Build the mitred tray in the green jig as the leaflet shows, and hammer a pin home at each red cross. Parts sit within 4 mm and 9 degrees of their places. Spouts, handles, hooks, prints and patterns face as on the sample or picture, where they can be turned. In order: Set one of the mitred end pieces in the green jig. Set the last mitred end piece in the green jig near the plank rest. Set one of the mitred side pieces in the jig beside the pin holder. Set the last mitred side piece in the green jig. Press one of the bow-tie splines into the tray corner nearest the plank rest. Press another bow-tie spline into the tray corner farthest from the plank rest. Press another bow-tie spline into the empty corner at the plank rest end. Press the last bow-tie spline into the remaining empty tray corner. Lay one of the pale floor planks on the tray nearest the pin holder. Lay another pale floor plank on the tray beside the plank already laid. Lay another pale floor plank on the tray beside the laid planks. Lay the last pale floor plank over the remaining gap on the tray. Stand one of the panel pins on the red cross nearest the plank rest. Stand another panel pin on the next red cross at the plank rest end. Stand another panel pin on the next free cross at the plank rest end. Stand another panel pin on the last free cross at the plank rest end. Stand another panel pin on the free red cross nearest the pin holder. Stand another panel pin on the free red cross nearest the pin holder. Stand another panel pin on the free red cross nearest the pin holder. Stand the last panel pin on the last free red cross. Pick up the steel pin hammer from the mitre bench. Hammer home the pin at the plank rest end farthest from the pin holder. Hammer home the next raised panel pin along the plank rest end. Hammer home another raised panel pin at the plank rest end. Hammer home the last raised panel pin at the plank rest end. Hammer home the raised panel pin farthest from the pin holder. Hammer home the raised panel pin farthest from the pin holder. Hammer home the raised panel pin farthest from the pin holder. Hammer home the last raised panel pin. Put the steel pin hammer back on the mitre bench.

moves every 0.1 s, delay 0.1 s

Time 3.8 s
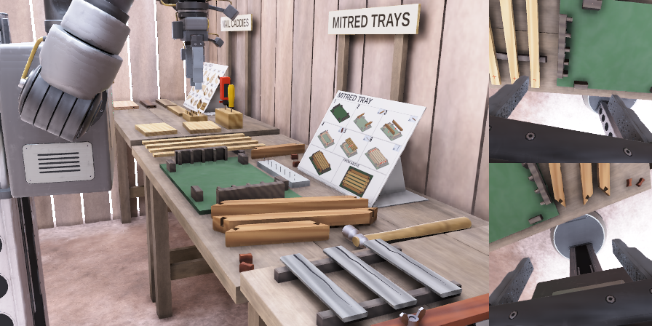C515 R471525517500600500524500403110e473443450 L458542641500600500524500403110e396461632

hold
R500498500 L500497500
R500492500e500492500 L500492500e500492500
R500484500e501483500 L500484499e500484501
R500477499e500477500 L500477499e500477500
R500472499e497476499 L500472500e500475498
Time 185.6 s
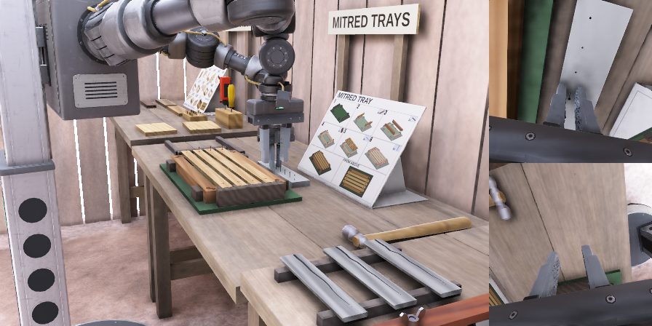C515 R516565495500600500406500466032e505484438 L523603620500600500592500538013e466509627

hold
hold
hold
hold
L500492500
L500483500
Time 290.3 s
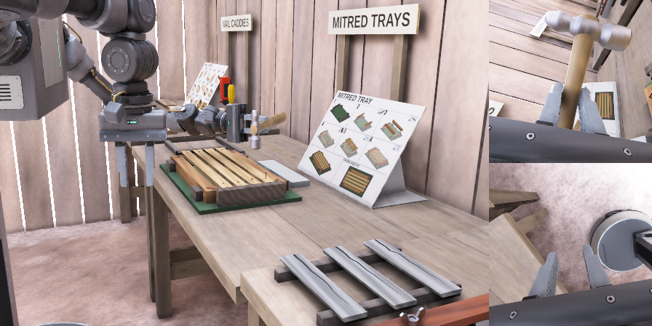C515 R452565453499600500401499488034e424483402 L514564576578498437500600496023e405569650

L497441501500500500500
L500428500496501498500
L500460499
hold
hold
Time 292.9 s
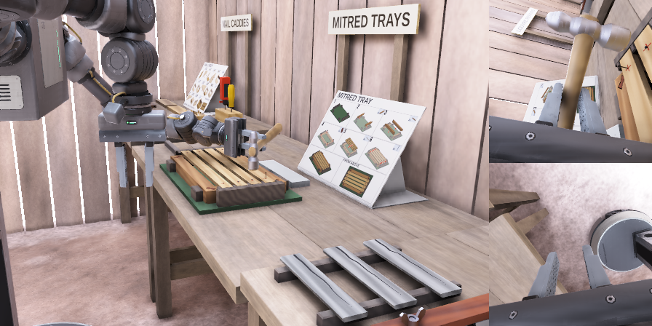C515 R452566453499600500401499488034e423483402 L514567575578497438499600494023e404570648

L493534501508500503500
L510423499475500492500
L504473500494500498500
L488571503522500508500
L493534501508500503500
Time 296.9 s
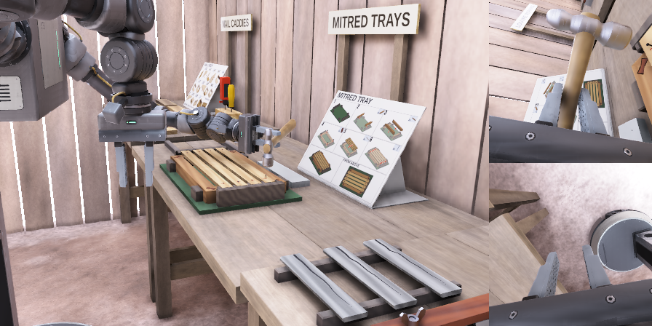C515 R452565453499600500401499488034e423483402 L525565579578497438500600496023e412565647

L492534502508500503500
L512424497475500492500
L505473499494501498500
L486571504523501508500
L492534503508500503500
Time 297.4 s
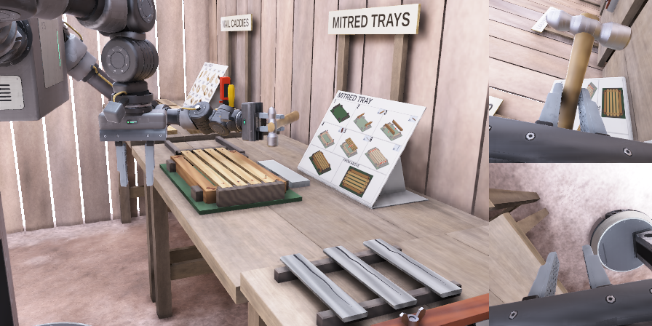C515 R452565453499600500401499488034e424483402 L525563579578496437501600495023e412565646

L512425499475500492500
L504474499494500497500
L485571504523500508500
L492533502508500503500
L513424498475500492500
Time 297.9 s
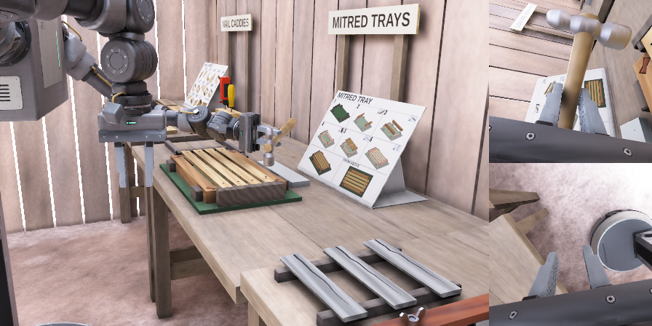C515 R452566452499600500401499488034e423483402 L522578579578511438495599511023e410566648

L505474499494501498500
L485571504522501508500
L492534503508500503500e495501506
L512426498476500492500
L504474499494500497500
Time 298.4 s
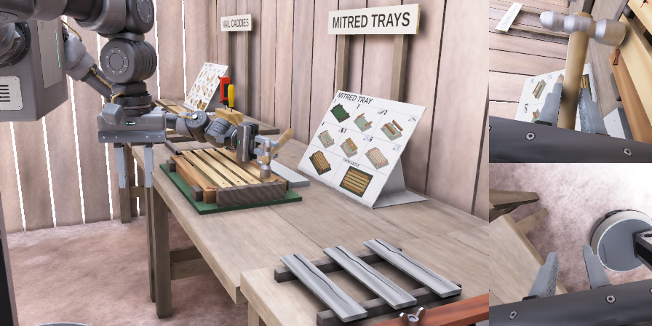C515 R452566452499600500401499488034e423483402 L522578580578508438496600507024e410566648

L485571504522500508500
L492533502508500503500
L513424498476501492500
L505473499494501498500
L485571504522500508500
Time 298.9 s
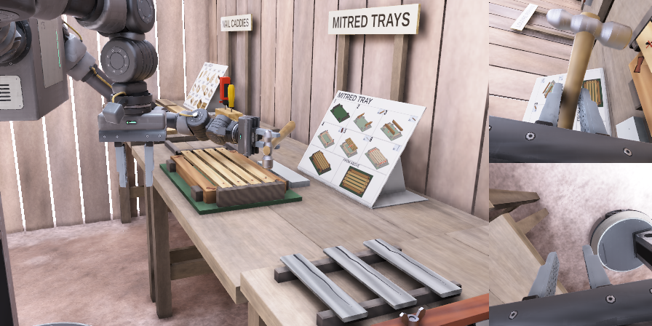C515 R452565453499600500401499488034e423483402 L524566580578497437501600496023e411565647

L491533502507500503500
L512424498475500492500
L505470499494501497500
L486567503523501508500
L485547505523500508500
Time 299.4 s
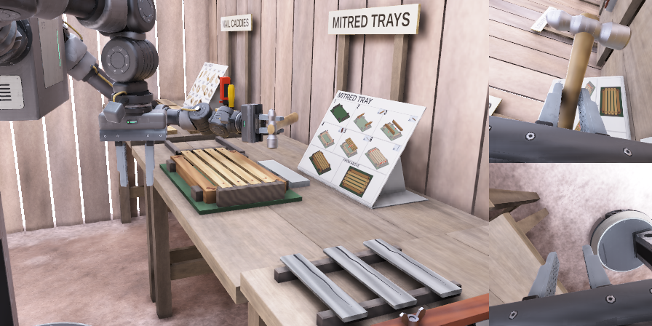C515 R452565453499600500401499488034e424483402 L525563579578496437501600495023e412564647

L500441502500500500500
L505425500496500498500
L502459497
L499496498498500500500
hold
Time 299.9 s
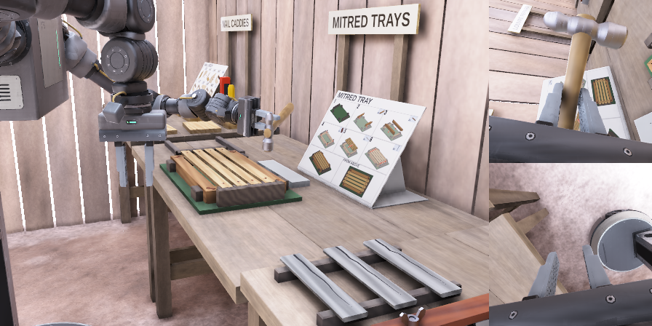C515 R452566453499600500401499488034e424483402 L522561580578510438495599511023e413560653

hold
hold
L498497500
hold
L503490498491500497500
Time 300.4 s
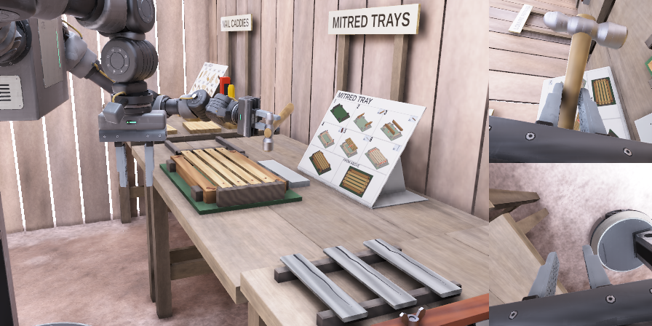C515 R452566453499600500401499488034e423483402 L523561580578510438496599510023e413560653

L509477496477500492500
L502514498487500495500
L486596503519500507500
L485585505522500508500
L504463500487500496500
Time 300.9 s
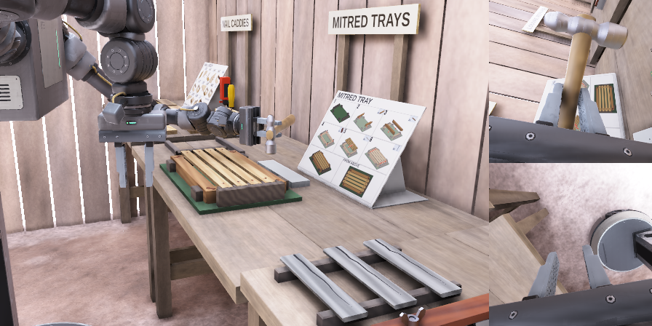C515 R452566452499600500401499488034e423483402 L523573579578506438497600506023e410565648

L509438497482500494500
L494529501511500503500
L486569502519500508500
L505462500487501496500
L510439499482501494500
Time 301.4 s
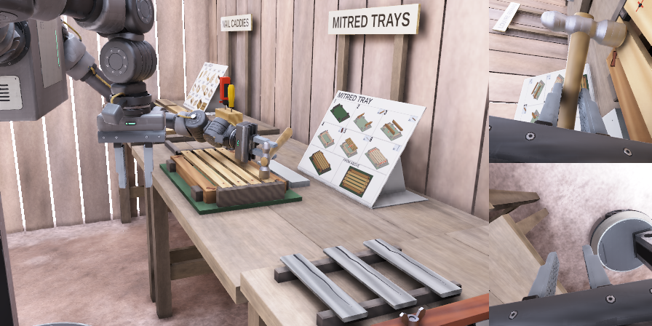C515 R452566452499600500401499488034e423483402 L521580580578511438495599511023e409566648

L494529502511500503500
L486569502520500507500
L505463499487500495500
L511436498481501494500
L495523501509500503500
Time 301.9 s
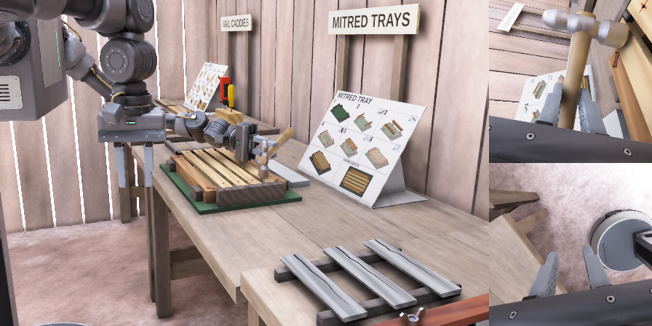C515 R452566453499600500401499488034e423483402 L522574580578505438497600504023e409566648

L481573504527500510500
L491487504511500504500
L502426501497501499500e513476519
L505435498494500497500
L499482498
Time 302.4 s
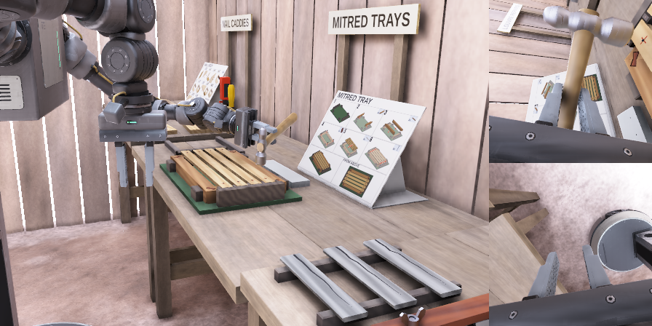C515 R452565453499600500401499488034e423483402 L521565581578513438495599513023e412561653

L499496499
hold
hold
hold
L491497498498500500500
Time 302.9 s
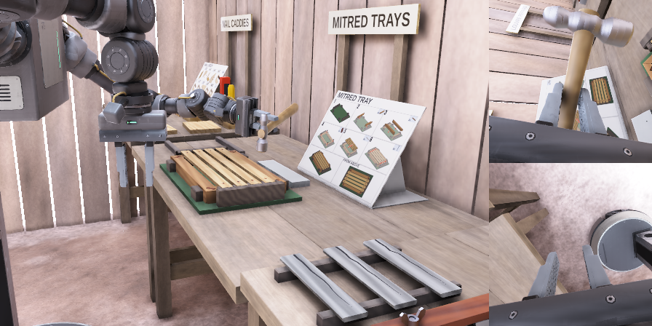C515 R452566453499600500401499488034e423483402 L521561580578512438495599512023e412559654

L482497496
L471498494
L463497492
L459498490
L460498490
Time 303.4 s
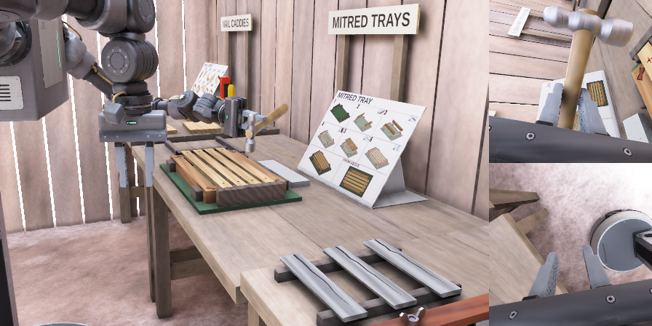C515 R452566453499600500401499488034e423483402 L511561578578512439494599512023e406563657

L470498492
L480499494
L490498497
L495498499
hold
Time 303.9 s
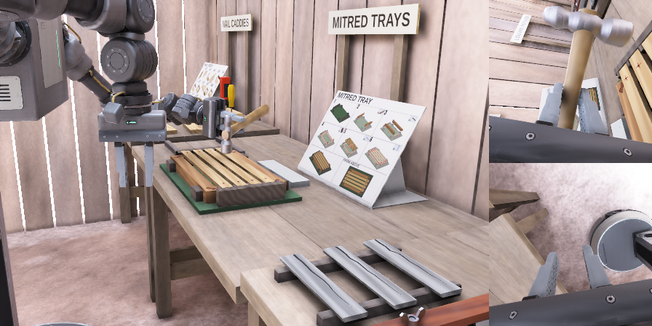C515 R452566453499600500401499488034e423483402 L497561574578512438494599512023e398567660

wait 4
L499499500
hold
hold
L500498500
hold
hold
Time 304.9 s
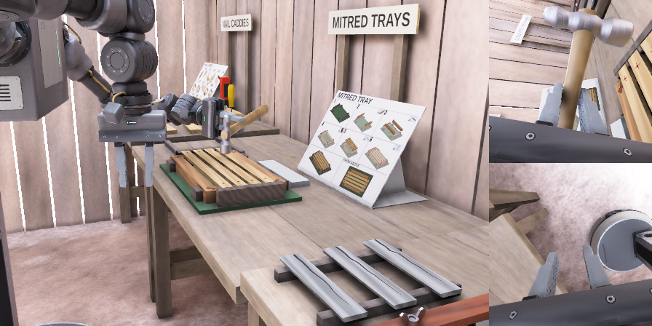C515 R452566453499600500401499488034e423483402 L497561574578511438495599512023e398567660

B504500494
B511500484
B519500470
R501501499 B526499459
L502499498498501500500 B534498447
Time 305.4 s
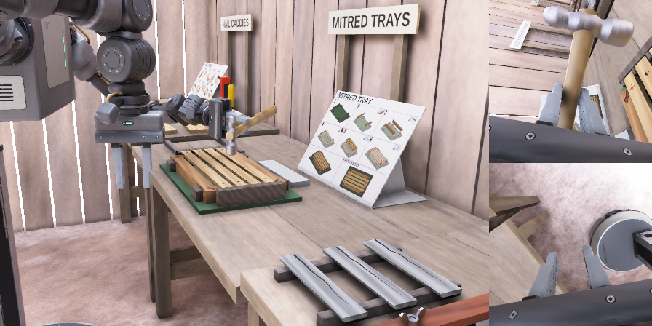C515 R452565448500600500400500494034e422483400 L503561567574511434495599512023e406567658

B540498439
R499500499 L500498498 B545497432
B548497427
B551496422
B553496420
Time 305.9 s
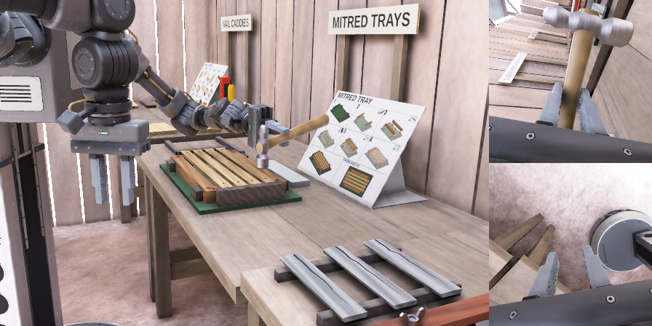C515 R448565427499600500402499517034e408483388 L527561530556511418498599512023e452567643

R499500499 L498498499499500500500 B554496418
B553496421
B550496424
B546497429
B542497437
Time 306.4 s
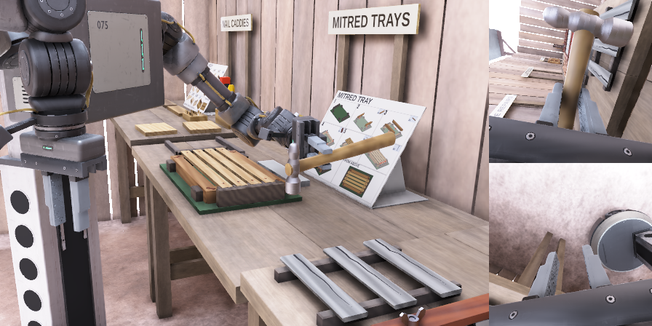C515 R438566403499600500411499545034e388484378 L543562479530511405502599512023e504567610

B537498445
L499497502 B530498455
B523499466
R499499502 L499497503 B515499477
L499497503 B507499489
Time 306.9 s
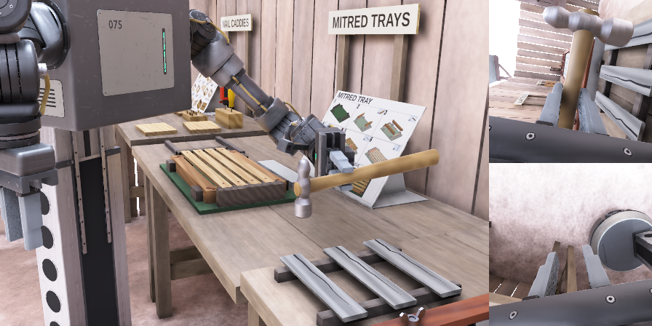C515 R429566391500600501420499559034e374484374 L546561448513511402504599512023e531567581

R500499502 L500497503
hold
R500499501
hold
hold
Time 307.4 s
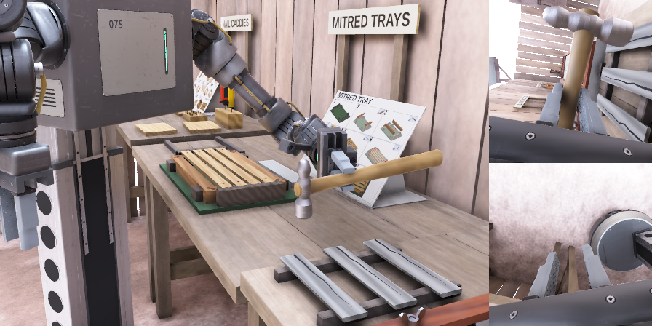C515 R429566391500600500420499560034e373483374 L546561447512511401504599511023e533567578

L499498501
hold
hold
hold
L508502508507498504500 B500500500
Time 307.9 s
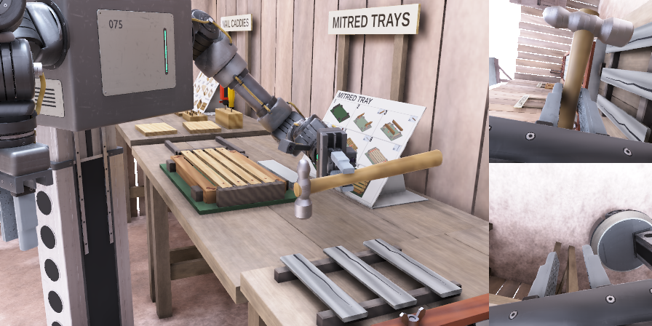C515 R429566391500600500420499560034e373483374 L545561447512511401504599511023e534567578

L516506518516496507500
L525508526523495510500
L527510530527495512500
L529510532528495513500
L529510533528495513500
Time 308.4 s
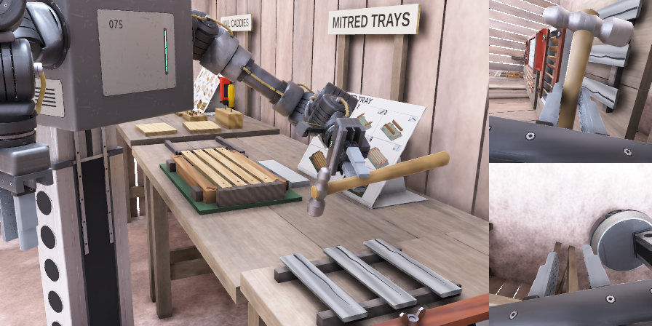C515 R429566391500600500420499560034e373483374 L555566458514546412489589545023e545554580

L528510533528496514500
L528508535529497515500
L527508535528498517500e519445475
L526507535528499517500e516439474
L526506537528499517500e511439469
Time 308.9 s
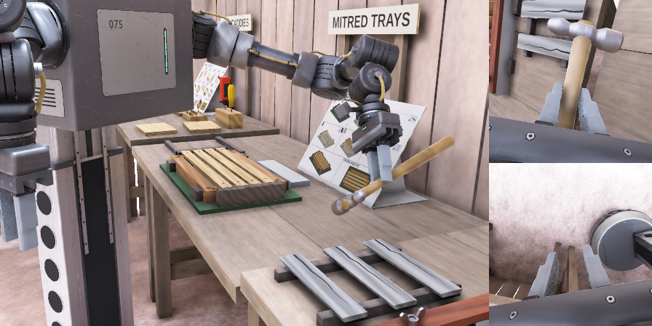C515 R429566391500600500420499560034e373483374 L569572475500584446467551580023e557528571

L525506537527500517500e504445458
L520511532522501516500e498456453
L518516527518501513500e491467446
Re500501500 L514524519513501508500e487485451
L510530511507500504500e489502466
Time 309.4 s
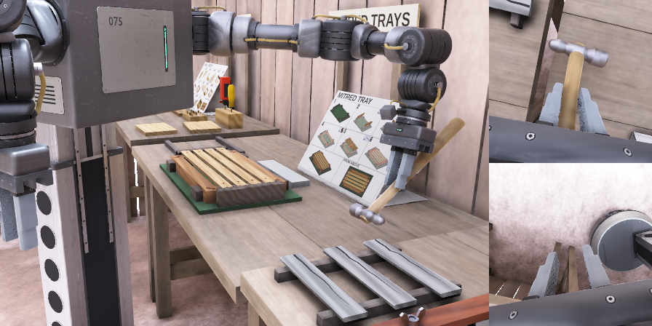C515 R429566391499600500420499560034e373482374 L580579491474595484461505592023e558503550

L504536505503500501500e494513483
L501537502e495515489
L499535502e496517490
L498528501e496518491
L498521500e497515495
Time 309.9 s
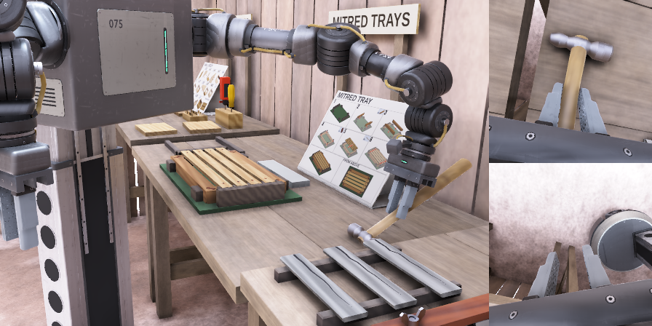C515 R429566391500600500420500560034e373483374 L582597493472595488461500592023e554508538

L499512499500500500500e498507497
hold
L500502500
hold
hold
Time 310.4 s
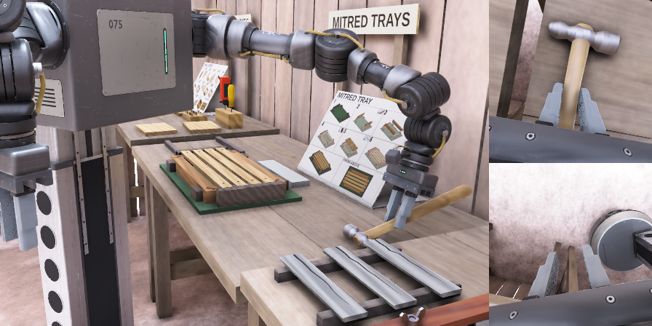C515 R428566391500600500420500560034e373483374 L581601493472595488461500592023e553512536

L501511499500500498500
L501519499501500497500
L501520498
L502513498
L502508499
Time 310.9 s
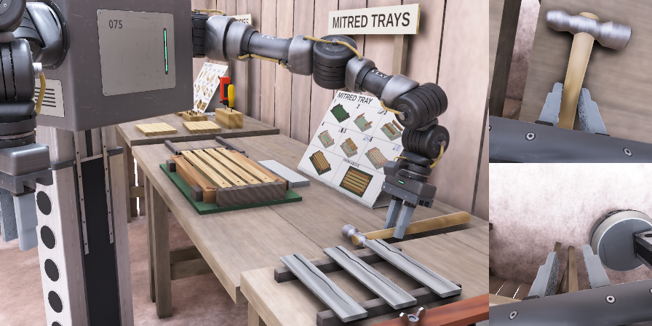C515 R429566391500600500420499560034e373483374 L581607493473596489461500592023e552515534

hold
hold
hold
L501499500499500501500
hold
hold
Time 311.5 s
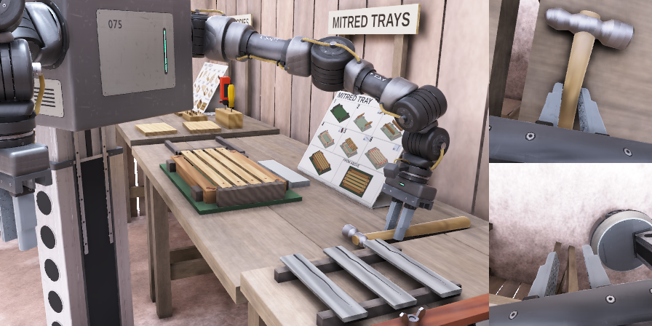C515 R428566391500600500420499560034e373483374 L581607493473596489461499592023e551517533

hold
L500498500499500501500
hold
hold
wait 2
L500500500501500499519
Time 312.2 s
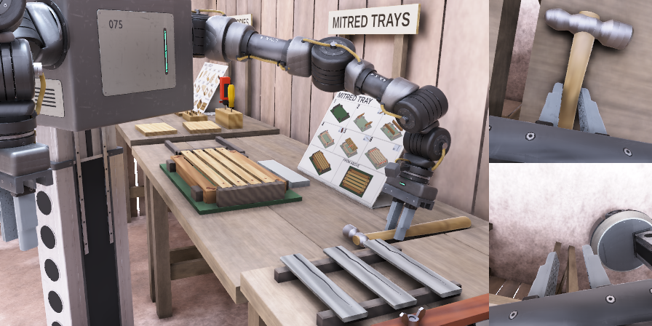C515 R429566391500600500420499560034e373483374 L582607493472595489461500592023e551517533

hold
hold
hold
L500500501
hold
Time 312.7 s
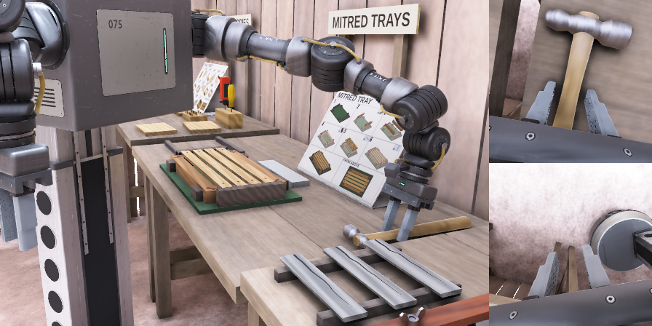C515 R428566391500600500420499560034e373483374 L582607493473596490461499592042e550517532

hold
hold
L499497500500500499500
L500491500500499498500
L500481500
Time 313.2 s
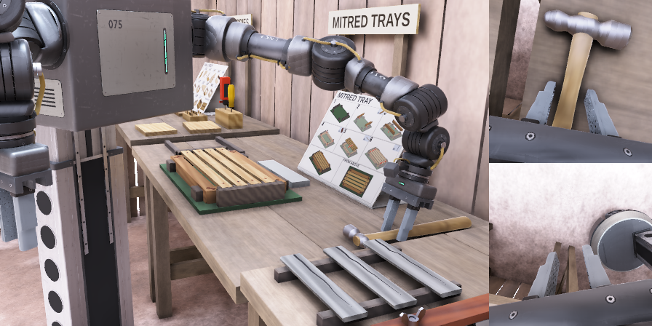C515 R428566391500600500420499560034e373483374 L581607493474596490461500592042e551516533

L499470500
L499462499
L499456499e507466512
L499459500e506468510
L499470501e503474507
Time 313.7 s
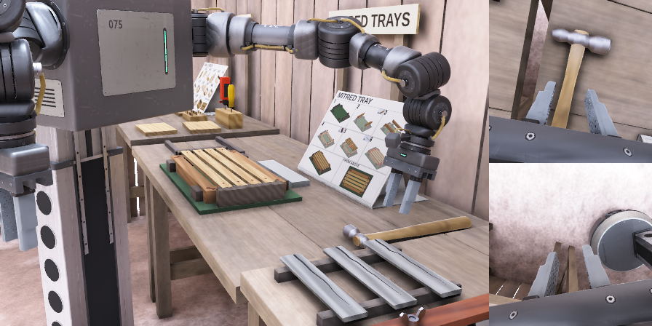C515 R428566391500600500420499560034e373483374 L581587492475596489461500592042e556501542

L499483500e501483503
L500492500
L500497500
hold
hold
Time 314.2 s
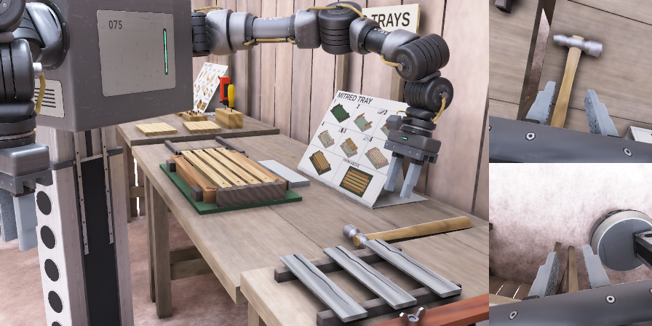C515 R428566391500600500420499560034e373483374 L581582492475596489461500592042e556496543

hold
hold
hold
hold
hold
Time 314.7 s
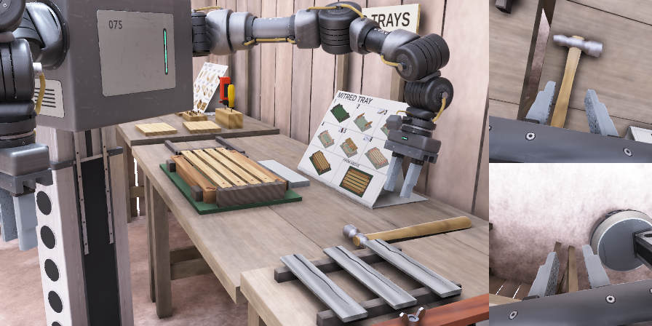C515 R428566391500600500420499560034e373483374 L581582492475596489461500592042e556496542

hold
hold
hold
hold
hold
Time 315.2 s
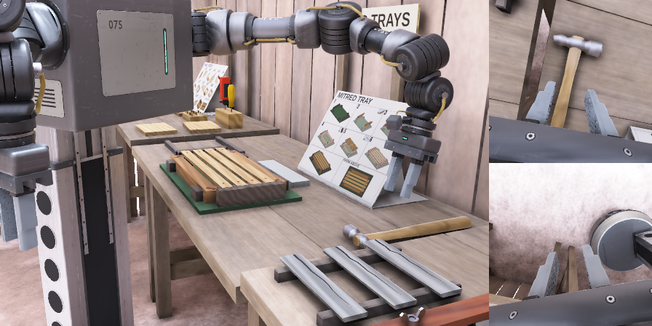C515 R428566391500600500420499560034e373483374 L581582492475596489461500592042e556496542

done
